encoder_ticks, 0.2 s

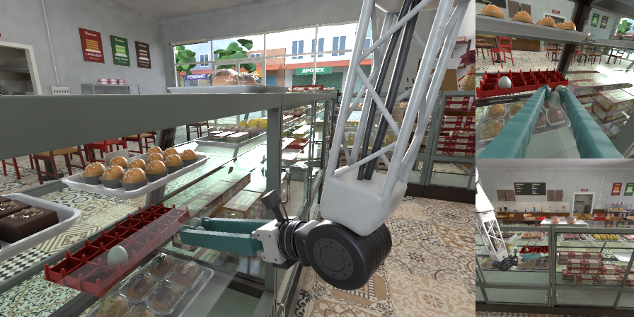R joints 15 32 141 8 -62 -1, 926 -279 47, 87 -36 -35, -38 -93 0, 38. Torso joints 187. Camera 581 208 398, 41 -88 -25, -91 -42 -2
2214,2412,3649,2141,1338,2036,38,187

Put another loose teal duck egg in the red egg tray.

2211,2403,3647,2144,1349,2034,33,187
